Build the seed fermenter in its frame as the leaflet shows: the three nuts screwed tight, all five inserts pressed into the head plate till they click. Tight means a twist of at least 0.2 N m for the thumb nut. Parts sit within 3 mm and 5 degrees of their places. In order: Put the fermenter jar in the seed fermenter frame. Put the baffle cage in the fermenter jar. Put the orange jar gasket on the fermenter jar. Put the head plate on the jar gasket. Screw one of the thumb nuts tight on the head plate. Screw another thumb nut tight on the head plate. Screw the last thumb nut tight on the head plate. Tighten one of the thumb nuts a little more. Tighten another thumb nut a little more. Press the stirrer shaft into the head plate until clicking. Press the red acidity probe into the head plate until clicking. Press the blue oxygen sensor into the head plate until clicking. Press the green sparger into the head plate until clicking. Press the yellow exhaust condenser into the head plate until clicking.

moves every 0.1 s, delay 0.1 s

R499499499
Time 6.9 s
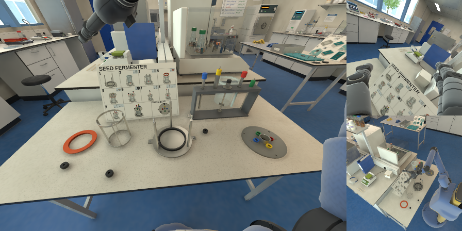C541 R446507369439532572563465569152t500408677i515590678m485590678e600469336

R499498499
R499496498e503499501
R499492498e502495501
R498488498e502492502
R498485499e502490502
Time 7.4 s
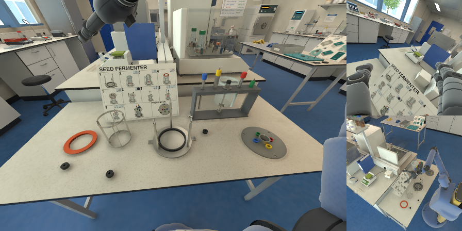C541 R446507369439532572563465569152t500408677i515590678m485590678e600468336

R499482499e503486502
R499479498e503482502
R499476498e503480501
R499473499e503480500
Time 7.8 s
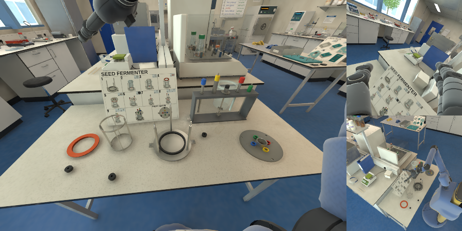C541 R446507369439532572563465569152t500408677i515590678m485590678e600469336

R499473499e504481500
R499474498e503481501
R499477498e503481502
R499477499e503481502
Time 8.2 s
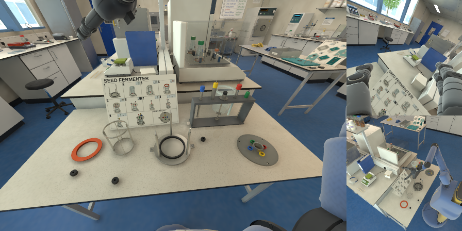C541 R446505368439532572563465569152t500408677i515590678m485590678e600467336

R499478499e503481502
R499477498e502481502
R498477498e502481501
R498478498e503482501
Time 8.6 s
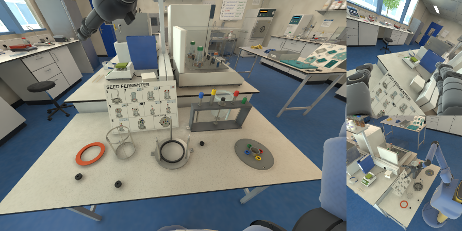C541 R446506368439532572563465569152t500408677i515590678m485590678e600468336

R499479499e503483501
R499479499e503483502
R499477498e503482502
R499477498e503481502
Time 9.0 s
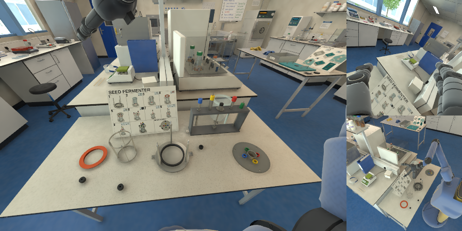C541 R446506369439532572563465569152t500408677i515590678m485590678e600467336

R499477498e503481501
R498477498e503482501
R498478498e503483501
R499479499e503483502
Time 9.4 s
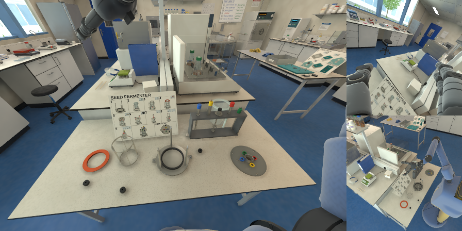C541 R446505368439532572563465569152t500408677i515590678m485590678e600467336

R499479499e503482502
R499478498e503482502
R498477498e503482502
R498477498e503482502
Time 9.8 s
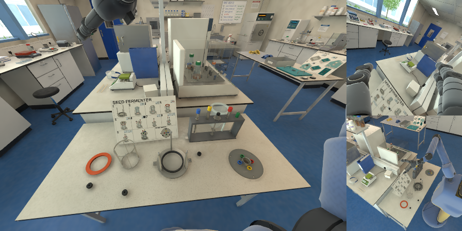C541 R446506368439532572563465569152t500408677i515590678m485590678e600467336

R499477498e503481501
R499478498e503482502
R499478499e503482502
R499477499e503482502
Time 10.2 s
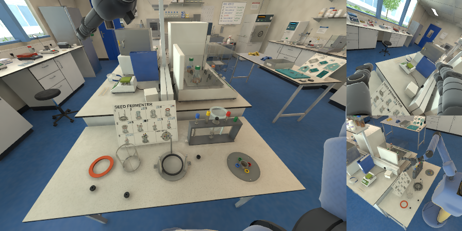C541 R446506368439532572563465569152t500408677i515590678m485590678e600467336

R499477498e503481501
R498476498e503481501
R498477498e503482502
R498477498e503482502
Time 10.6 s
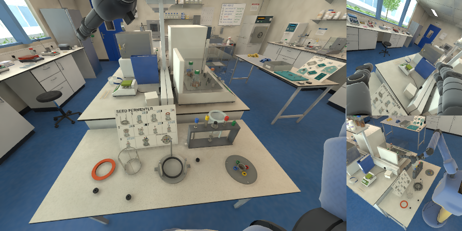C541 R446505368439532572563465569152t500408677i515590678m485590678e600467335

R499478498e504482502
R499477498e504482501
R499479498e504483502
R498478498e503483502
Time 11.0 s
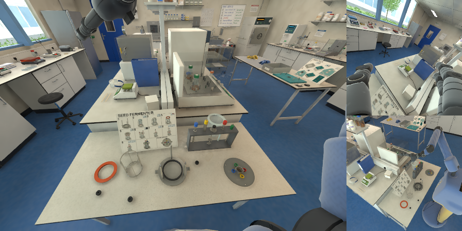C541 R446505368439532572563465569152t500408677i515590678m485590678e600467335

R498478499e503483502
R498479499e503483502
R499482498e503484503
R499486498e503485503
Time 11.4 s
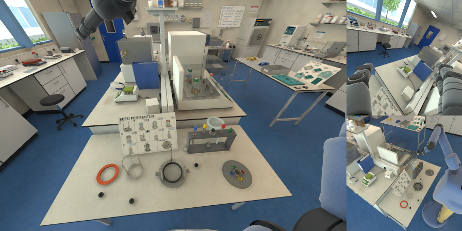C541 R445506369439532572563465569152t500408677i515590678m485590678e600467336

R499490498e503491503
R498493498e503497502
hold
R499497498
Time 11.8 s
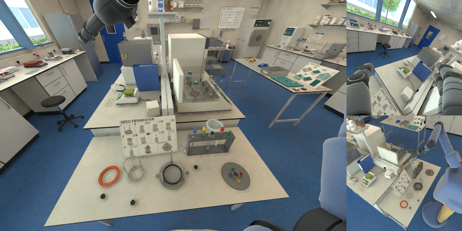C541 R445508368439532572563465569152t500408677i515590678m485590678e600469336

hold
hold
hold
B498501500
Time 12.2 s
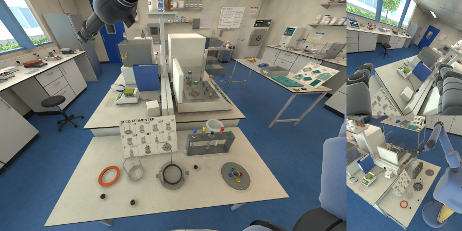C541 R446507368439532572563465569152t500408677i515590678m485590678e600469336

B491505500
B481512500
B471518500
B462523500
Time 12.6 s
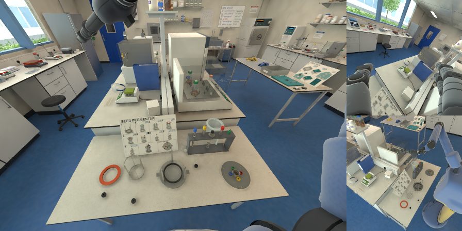C542 R445507367438532572563465569152t500408677i515590678m485590678e597468331

B454527499
B447531499
B444534500
B442535500
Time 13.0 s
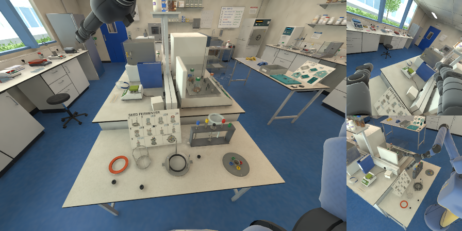C541 R445507367439532572563465569152t500408677i515590678m485590678e598468332

B442535499
B443534499
B447531500
R499499499 B453527500
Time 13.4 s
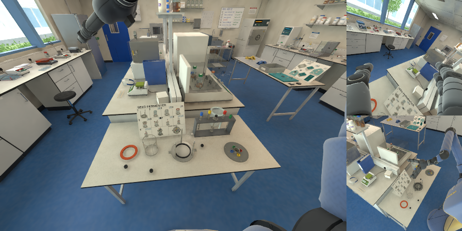C541 R446507368439532572563465569152t500408677i515590678m485590678e599469333

B461524499
B470519499
B479512500
B490506500
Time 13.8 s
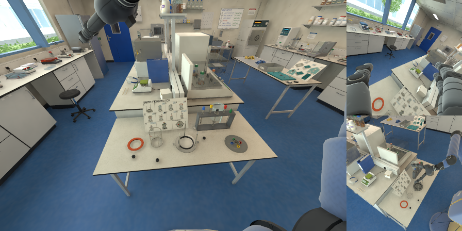C541 R446507369439532572563465569152t500408677i515590678m485590678e601470337

hold
hold
hold
hold
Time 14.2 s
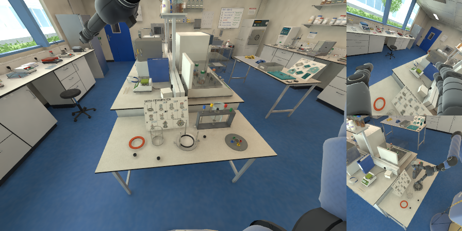C541 R446508369439532572563465569152t500408677i515590678m485590678e600469336

hold
hold
hold
hold
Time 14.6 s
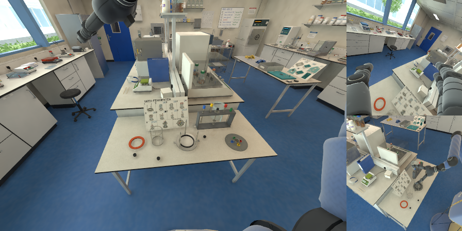C541 R446507368439532572563465569152t500408677i515590678m485590678e600469336

hold
hold
R511510506498503499500
R524522515497506498500
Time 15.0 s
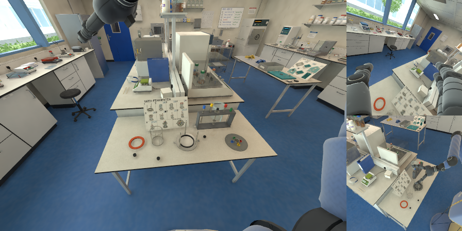C541 R446507369439532572563465569152t500408677i515590678m485590678e601469336

R535530523495507498500
R540534527494508497500e526520504
R542537529493509497500e525520503
R542538529493510497500e524522504
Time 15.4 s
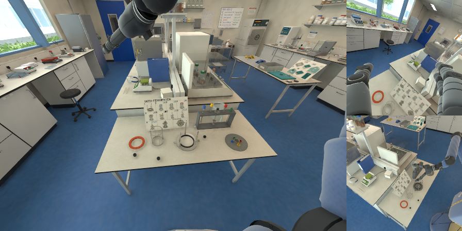C541 R462521379448540576569468565152t500408677i515590678m485590678e610477338

R542539529493511497500e525524505
R543539529493510497500e525525503
R543539529493510498500e525520498
R545539530493511498500e526512492
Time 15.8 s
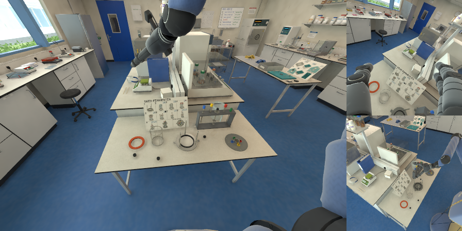C541 R480539393460549577577472557152t500408677i515590678m485590678e621486338

R544538530493510498500e524514493
R543537529493510498500e524523499
R544539530493510499500e524528501
R544540531493510499500
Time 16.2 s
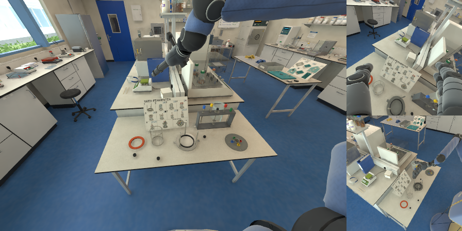C541 R499555406472558577584476549152t500408677i515590678m485590678e630493337

R544538531493510499500
R544539529493510499500
R544538529493510499500
R544538530493510500500e518526499
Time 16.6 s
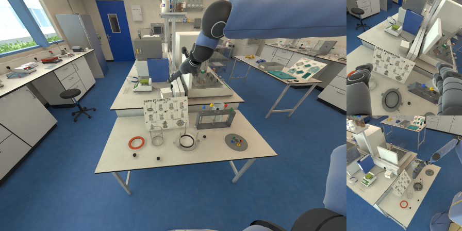C541 R519573419483566573590480539152t500408677i515590678m485590678e638505337

R544539531493510500500
R544538530493510500500
R544539530493510500500
R544539530494511501500e512524500
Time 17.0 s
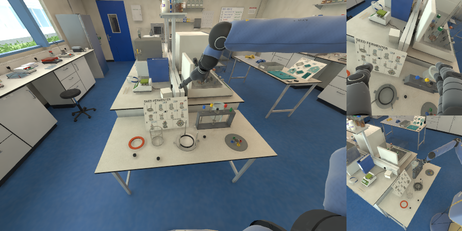C541 R538590433493574567595484528152t500408677i515590678m485590678e643515337

R544538530494510501500e509521500
R544537530494510501500
R544537531494510502500
R544539531494510502500
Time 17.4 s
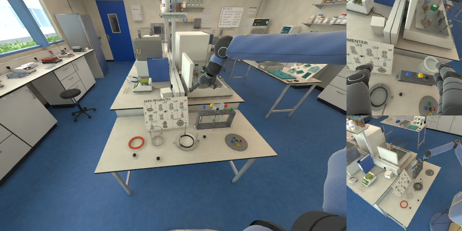C541 R557607446501580560598488515152t500408677i515590678m485590678e646524338

R544539531494510502500
R544538531494510502500e498520508
R545537531494510502500e496520509
R544537531494510503500e493520511
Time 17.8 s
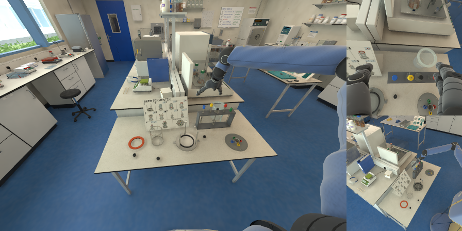C541 R576625459506586551600492502152t500408677i515590678m485590678e645532341

R544538531494510503500e490522513
R544537531495509503500e487523516
R544538531495509503500e484523517
R543538531495510503500
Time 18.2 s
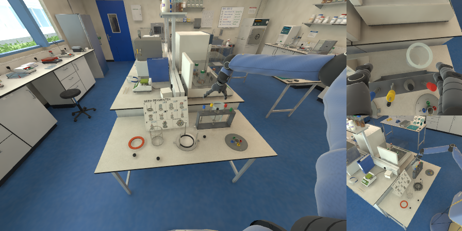C541 R595642472508591541599497488152t500408677i515590678m485590678e641540346

R539539528496509503500
R533539524497507502500
R522534515499505501500
R509526507500503500500
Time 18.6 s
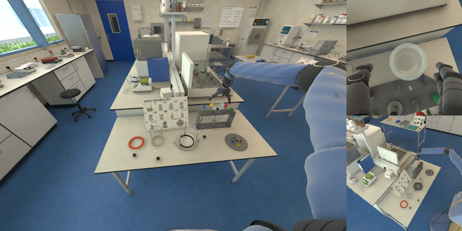C541 R612660483508594533597500477152t500408677i515590678m485590678e632550353

R502512501
R499502499
hold
hold
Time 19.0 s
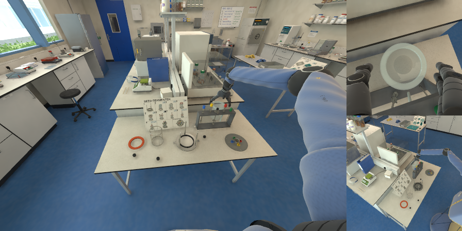C541 R613665484509594533597500475152t500408677i515590678m485590678e631552354

R498498500
hold
R499503501
R500513504499500501500
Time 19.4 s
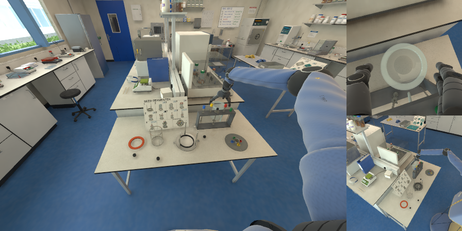C541 R613665485509594533597500475152t500408677i515590678m485590678e631553355

R500520508
R500521509499499501500
R500515505
R500505501500500500500
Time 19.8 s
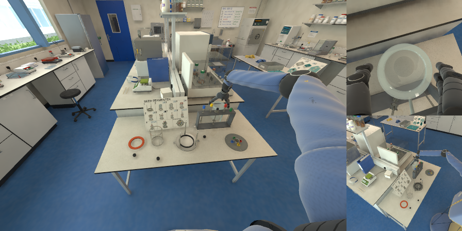C541 R613674488507595531597501476152t500408677i515590678m485590678e625559358

hold
R499497498
R499498499500500500500
hold
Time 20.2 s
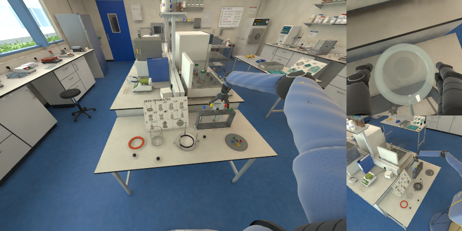C541 R614675489507595531597501476152t500408677i515590678m485590678e624559359

hold
R499499498t500508500i500492500m500492500
R500499497t500512500i500488500m500488500
Rt500511500i500489500m500489500
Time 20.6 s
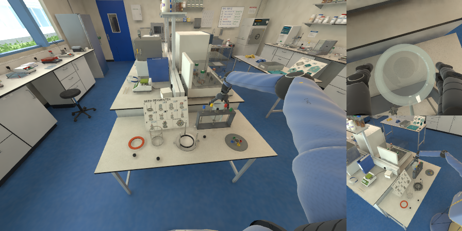C541 R614675489507595531597501476149t500413677i515585679m485585679e625559358

Rt500509499i500490499m500490499
R499499499t500507500i500491500m500491500
R499500499t500501500i500501500m500501500
Rt500505503i500494502m500495502
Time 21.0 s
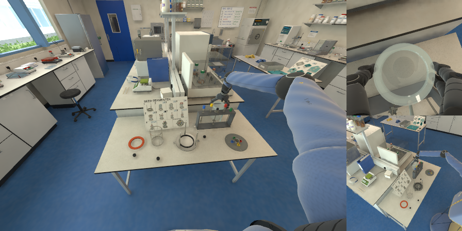C541 R614676489507595531597501476131t500422676i515576678m485575678e625559358

Rt500517505i500485503m500486503
R499500498t500527504i500477503m500477503
hold
Rt500528502i500475502m500476502
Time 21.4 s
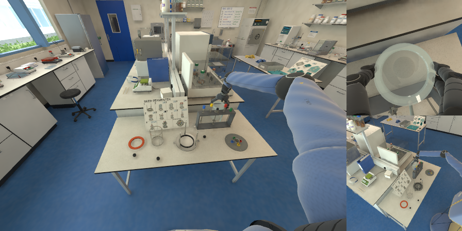C541 R614676489507595531597501476128t500424678i515574678m485573678e625559358

hold
R499497498
R499482498
R499465499
R499448499
R499440497
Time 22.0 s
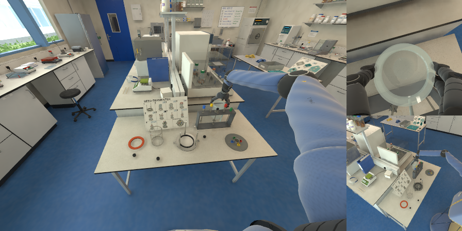C541 R614668488507595531597501476128t500423678i515574679m485573678e627553356

R498440497
R498442498
R499445499
R499445499
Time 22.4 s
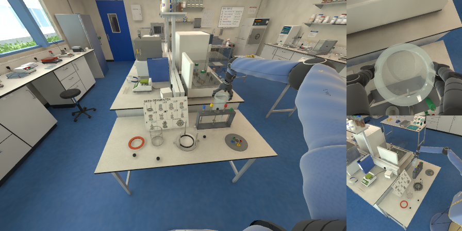C541 R614645488507595532597501476128t500423678i515574679m485573678e628542355

R499444499
R499444498
R498444497
R497444497
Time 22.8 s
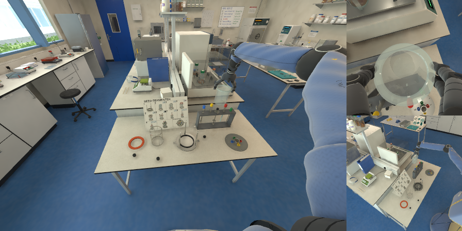C541 R614623488507595532597501476128t500423678i515574679m485573678e628531353

R495444495e484474503
R491446491500499500500e486467500
R483450483500498500500e494469494
R475456474500497500500e503475490
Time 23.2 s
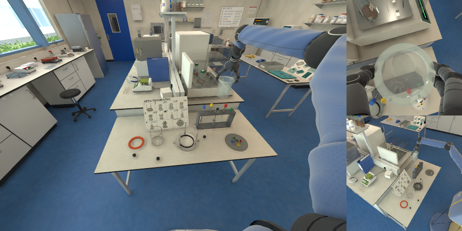C541 R611602486506595532597501477128t500423678i515574679m485573678e627517349

R464468464499495500500e509476484
R455480456499493500500e512478482
R449492451499493500500e515488483
R448501450499493500500e516498487
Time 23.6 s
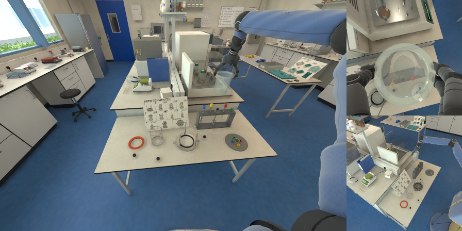C541 R596591471505594533599501484128t500423678i515574679m485573678e634508341

R447505450499492500500e513501491
R447506450499492500500e511501492
R447505450499492501500e507500494
R447504450499493501500e504500496
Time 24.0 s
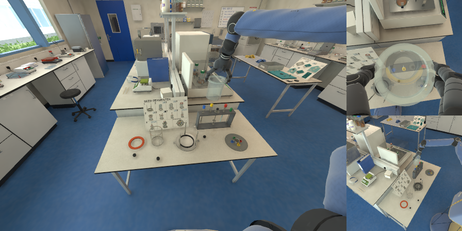C541 R575594451502594534600500495128t500423678i515574679m485573678e639507336

R447504449499493501500e498490496
R447504449499492501500e494484497
R447504450499492500500e492487500
R447506450499492500500e491495505
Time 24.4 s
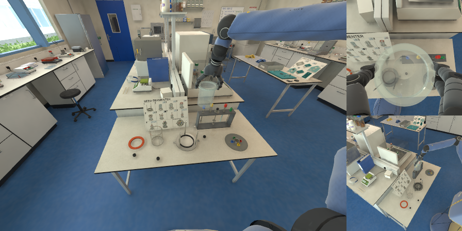C541 R554597431499594534600500505128t500423678i515574679m485573678e637501335

R449513452499492501500e490501508
R452520455499493501500e489504511
R462528463499495501500e489510514
R472532473499496500500e493520517
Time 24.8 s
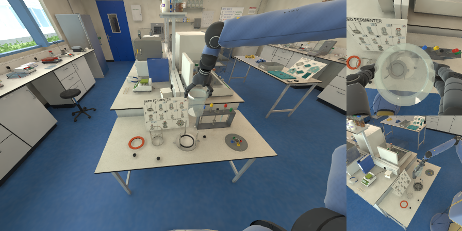C541 R534604412496594534599499515128t500423678i515574679m485573678e632501339

R482537482499497500500
R488541488500498501500
R493543493500499501500
R496544495
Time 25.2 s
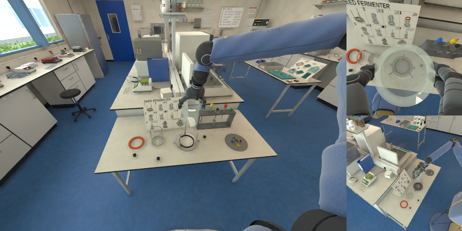C541 R528621406494594534598499518128t500423678i515574679m485573678e630511346

R498544497e499527511
R499543498e499526510
R499543498e499528510
R499543498e499530510
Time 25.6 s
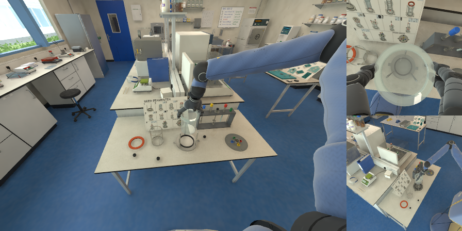C541 R527639405494594533598499518128t500423678i515574679m485573678e628519350

R500544498e499530509
R499543498e497529509
R499537498e498526507
R500529498e499522505
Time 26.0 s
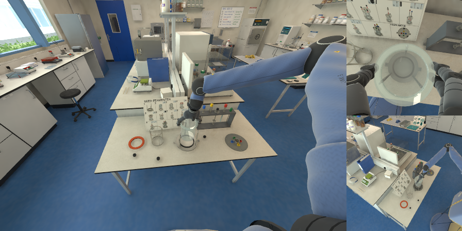C541 R527660405494594533598500518128t500423678i515574679m485573678e626533355

R500515498e501514502
R499503498e502506500
hold
hold
